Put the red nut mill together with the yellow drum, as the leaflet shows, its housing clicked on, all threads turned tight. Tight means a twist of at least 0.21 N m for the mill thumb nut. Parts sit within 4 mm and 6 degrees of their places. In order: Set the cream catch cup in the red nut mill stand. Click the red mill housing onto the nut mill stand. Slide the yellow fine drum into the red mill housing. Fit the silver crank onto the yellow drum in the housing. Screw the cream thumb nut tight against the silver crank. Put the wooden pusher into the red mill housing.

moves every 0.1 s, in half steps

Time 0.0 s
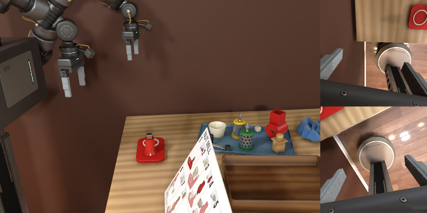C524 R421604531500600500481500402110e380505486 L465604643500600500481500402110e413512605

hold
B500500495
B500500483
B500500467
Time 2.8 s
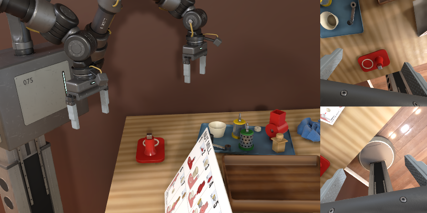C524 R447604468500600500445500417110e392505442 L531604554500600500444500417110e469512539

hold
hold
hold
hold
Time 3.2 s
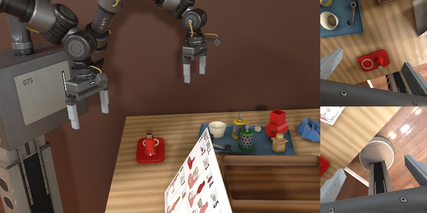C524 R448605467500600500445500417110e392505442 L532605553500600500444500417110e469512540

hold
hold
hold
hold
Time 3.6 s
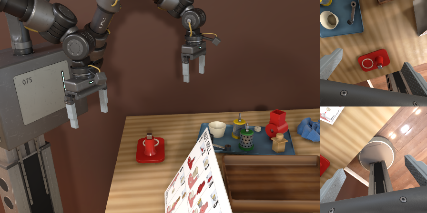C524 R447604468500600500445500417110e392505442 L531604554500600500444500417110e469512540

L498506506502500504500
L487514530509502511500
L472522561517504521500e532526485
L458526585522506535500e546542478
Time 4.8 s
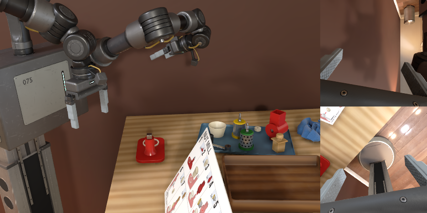C524 R447605468500600500445500417110e392505442 L495593603418541539450480416110e497549528

L464432509514488546500
L477446501511490534500
L487466498507494522500
hold
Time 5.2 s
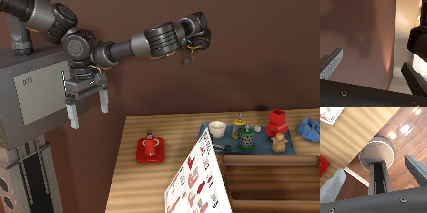C524 R447605468500600500445500417110e392505442 L491584603409519536460476412110e502560527

L498496499502500504500
hold
L500500500
hold
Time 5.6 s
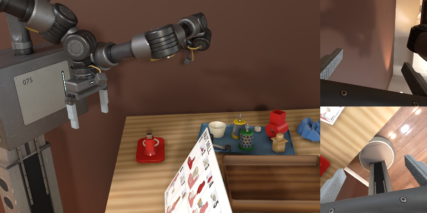C524 R447605468500600500445500417110e392505442 L491584603409518536460476411110e502562526

L499498502500498500500
L494492508504496498500
L489482519508490496500
L484470527512484494500
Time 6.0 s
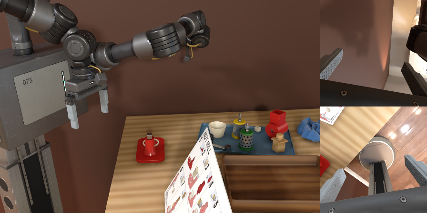C524 R447605468500600500445500417110e392505442 L490582605408519533463479409110e503562529

L477458537517480492500e519504532
L468448543523476491500e524516539
L459440542527472489500e528514548
L451430539531468490500e528514558
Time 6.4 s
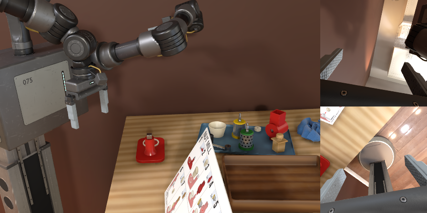C524 R447605468500600500445500417110e392505442 L482569615404522516483500401110e508562538

L444422532536464491500e532518563
L438416523540462491500
L436414509545460492500
L434414493548460494500e524526577
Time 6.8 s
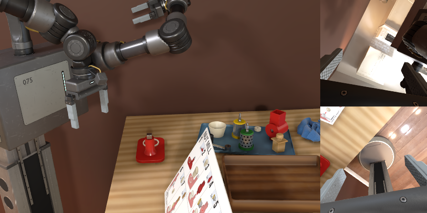C524 R447604468500600500445500417110e392505442 L468551619404529495514530406110e514564552

L437416479548462494500e524532577
L446422463548462497500e519530581
L455430449550462501500e515528583
L465440442549464502500e508528576
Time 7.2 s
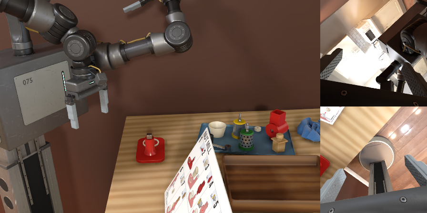C524 R447605468500600500445500417110e392506442 L457535610409537481539560431110e517568569

L475450437547468503500e506526572
L485460437544472503500e504524568
L494470438540474506500e501524566
L500480444534478507500e499520558
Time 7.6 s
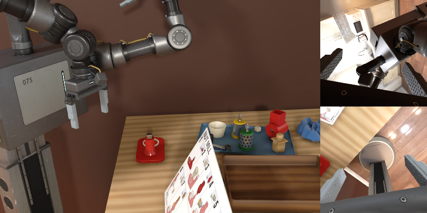C524 R447605468500600500445500417110e392505442 L454527597413543476549578462110e518572582

L503488453528482505500e498516549
L504492462524486504500
L504496473517490504500
L503498485508494503500
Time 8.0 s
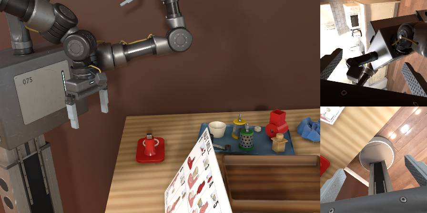C524 R447605468500600500445500417110e392505442 L455525590414545475550584479110e518574589

hold
hold
L498500499
hold
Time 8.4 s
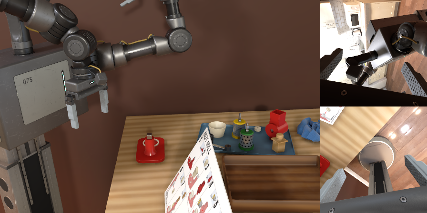C524 R447605468500600500445500417110e392505442 L455525589414544474550584480110e518575590

hold
L499496497503500502500
L500490490509500504500
L499480480516500509500
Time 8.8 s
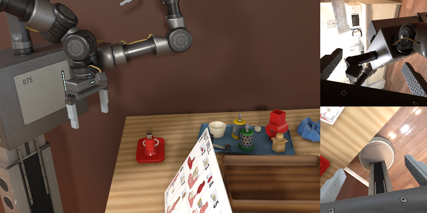C524 R447605468500600500445500417110e392505442 L455525588413544476548586482110e518574590

L500468468524502514500
L501458452532500520500
L503450432541498526500
L507446415547496530500
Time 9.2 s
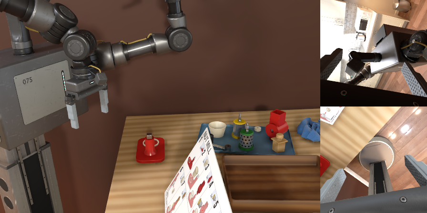C524 R447605468500600500445500417110e392505442 L455514576407534487533594509110e518572588

L513446393553492536500
L519452370556486539500
L528464350560482539500e498492492
L537480334563476539500e499492487
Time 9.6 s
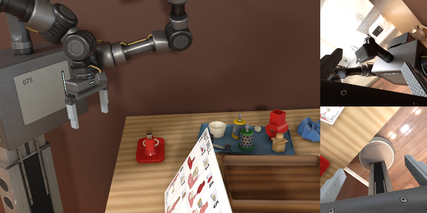C524 R447605468500600500445500417110e392505442 L460505546401512488504585552110e517569585

L547504319564468537500e500492490
L557530316564464534500e499490494
L565558321562460530500e498490496
L572582331561456525500
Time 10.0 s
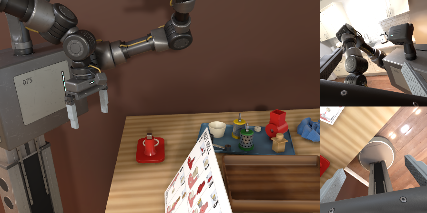C524 R447605468500600500445500417110e392505442 L472514507406500465470549582110e517567582

L578602347560456519500
L580614370556458514500
L576618397549460510500
L569614421544464506500
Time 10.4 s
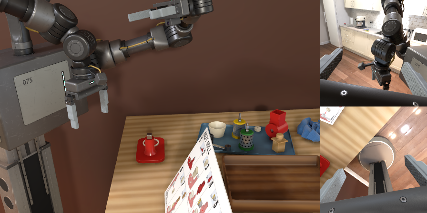C524 R447605468500600500445500417110e392505442 L488538480420510441442512581110e517565580

L561600447537470503500
L549582464530476502500
L535558478522484500500
L518534488511490498500
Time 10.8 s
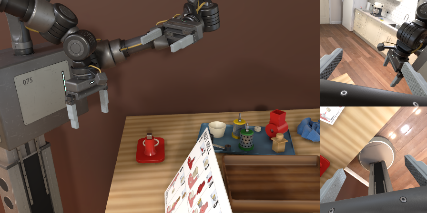C524 R447605468500600500445500417110e392505442 L498553473428521433431496573110e517564579

L505514496
hold
L499498502502500501500
L500498500
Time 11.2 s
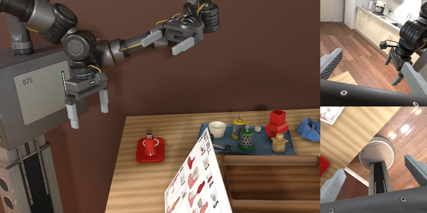C524 R447604468500600500445500417110e392505442 L498555473430522432430495571110e517564580

R499500497500502500500 L497500501501500498500
R499500487504514498500e497508469 L484506506506500492500
R497502473509528494500e491518436 L465510515515500486500
R493502454515546489500e475528405 L435516523525500474500
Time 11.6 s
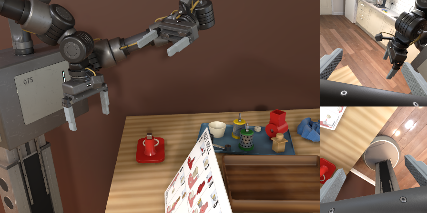C524 R447605465502600503436504423110e391507436 L495556475431529434430495571110e516561581

R493502437519564486500e460538385 L411524534536500462500
R491502428520572485500 L397528543542500456500
R493502429521574483500 L394528548546500454500
R496502432521572483500 L399528552546502454500
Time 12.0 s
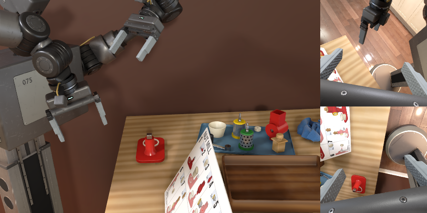C524 R446605451518597513408522467110e380515413 L474562484446566448428496569110e507541584

R498502433520568485500 L403526552546502454500
R499502446515554489500e452540440 L403524552546500454500
R496500463510536492500e470532460 L402522551545500456500e399394450
R498500482505518496500 L404520551545502456500
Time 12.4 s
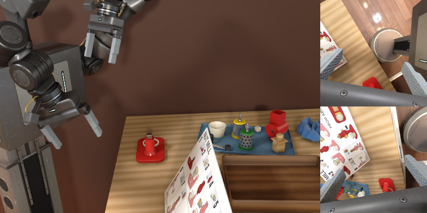C524 R445606438533593515406532511110e369523400 L451568497479596479427499568110e489518575

L413518549541502458500
L434512540530502470500
R502498501500500500500 L459506525520500482500
R504500501 L482504512510500492500
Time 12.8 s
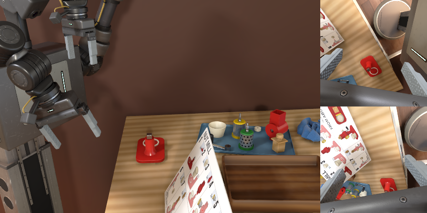C524 R445605438534593514406532512110e368524399 L438570504500600499427501568110e469505565

hold
hold
hold
hold
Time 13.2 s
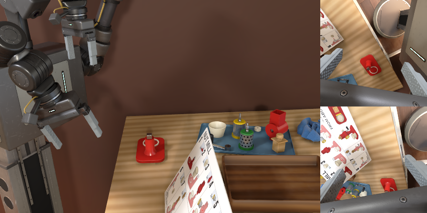C524 R446606438534593514406532512110e368524399 L438571504500600500427500569110e468504564

B500500503
B500500508
B500500515
B500500521
